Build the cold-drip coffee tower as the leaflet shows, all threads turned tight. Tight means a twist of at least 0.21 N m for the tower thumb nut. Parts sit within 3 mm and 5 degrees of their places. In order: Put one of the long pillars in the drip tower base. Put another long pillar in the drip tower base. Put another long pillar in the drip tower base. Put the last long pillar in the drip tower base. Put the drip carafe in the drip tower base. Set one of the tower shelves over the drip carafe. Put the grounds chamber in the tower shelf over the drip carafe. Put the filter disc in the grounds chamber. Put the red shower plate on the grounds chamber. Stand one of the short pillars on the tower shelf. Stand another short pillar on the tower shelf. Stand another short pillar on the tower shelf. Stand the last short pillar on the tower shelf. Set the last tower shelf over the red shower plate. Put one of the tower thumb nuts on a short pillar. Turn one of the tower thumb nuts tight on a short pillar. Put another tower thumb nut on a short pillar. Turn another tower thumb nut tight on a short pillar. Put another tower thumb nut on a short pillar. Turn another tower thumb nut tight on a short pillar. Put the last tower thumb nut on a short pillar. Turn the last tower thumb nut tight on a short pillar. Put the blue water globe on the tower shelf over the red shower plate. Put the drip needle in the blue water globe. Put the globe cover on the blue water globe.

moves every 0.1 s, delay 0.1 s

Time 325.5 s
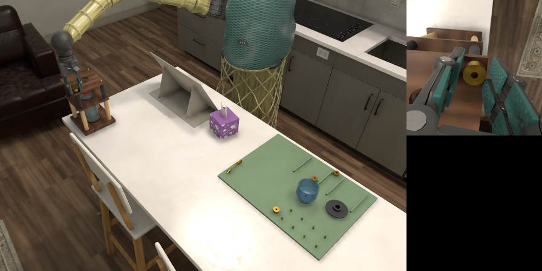C543 R351743595501600501417501445035e408664700

R501499500499449500500
R501500501500450500500
R501499500500450500500
R501499499499449500500
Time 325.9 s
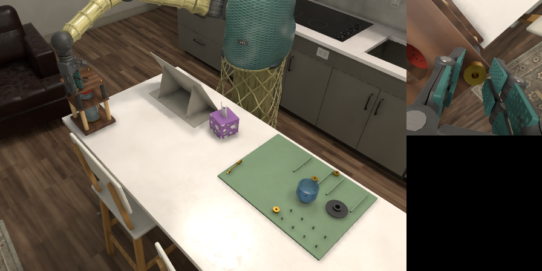C543 R352743595501600501479501402035e406668702

R502500500499449500500
R501499501500450500500
R501499500500450500500
R501500499500449500500
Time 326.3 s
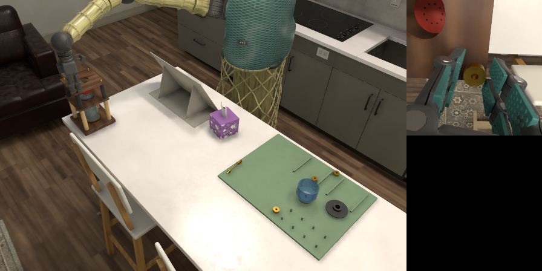C543 R352743595501600501554500416035e404671703

R501499500500449500500
R501498500499450500500
R501499500499450500500
R501500500500449500500
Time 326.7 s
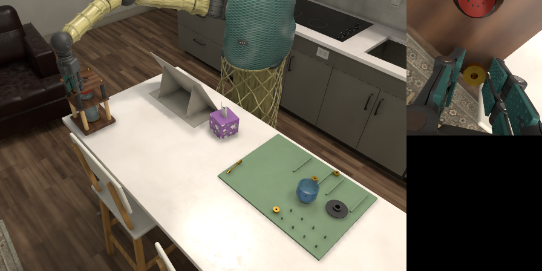C543 R352743595501600501597499477035e403674703

R501500500500449500500
R501499500500450500500
R501498500500450500500
R501499500500449500500
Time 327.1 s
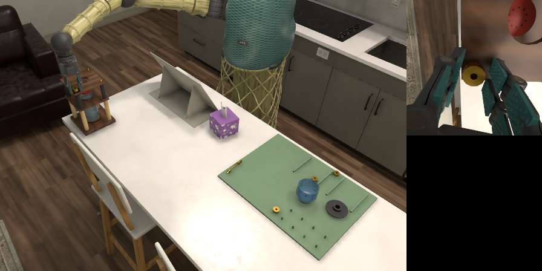C543 R351743595501600501585499552035e402676704

R501499500500449499500
R502500500500449499500
R501499500499449500500
R501499500499450500500
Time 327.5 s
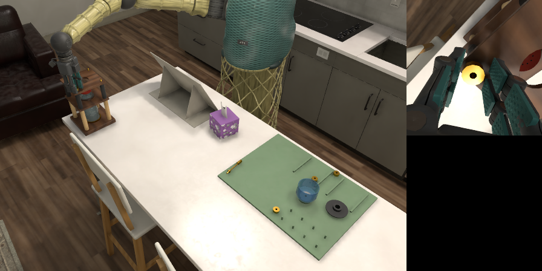C543 R352743595501600502524498597035e402679704

R502499500500450500500
R501499500500449500500
R501499500500450500500
R501499500499465500500
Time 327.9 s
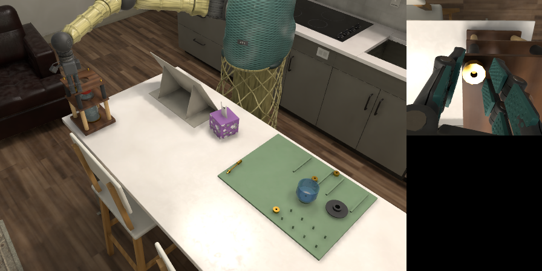C543 R352743595500600501449499586035e401680705

R501499500500486500500
R501499500500497500500
R501499499500500500465
R501499500
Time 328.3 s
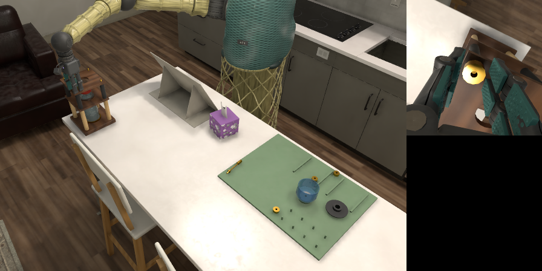C543 R352743595500600501425499566035e401681705

hold
hold
hold
hold
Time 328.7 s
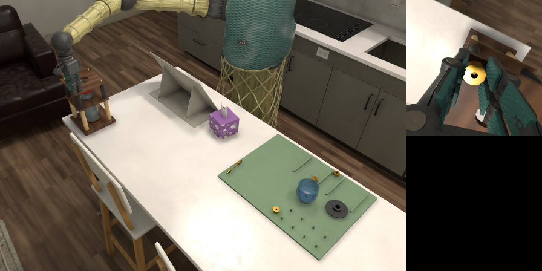C543 R351743595500600501425499566024e401681705

R501499501500521500500
R501499501500543500500
R501499501501551500500
R501499501501551500500
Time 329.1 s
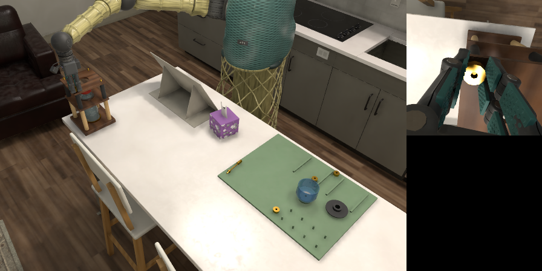C543 R351743595500600501457499590024e401680705

R501499501501551501500
R501499501501551501500
R501499501501551500500
R501499501501551500500
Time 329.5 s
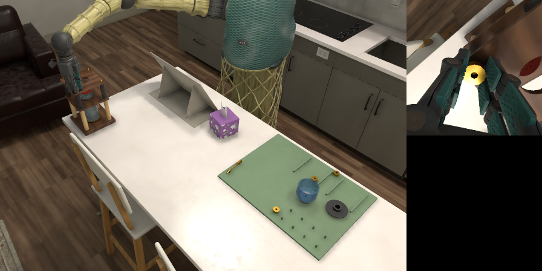C543 R351743595500600501533499594024e401679704

R501499501501551500500
R501499501501551500500
R501499501501551500500
R501499501501551500500e503492496
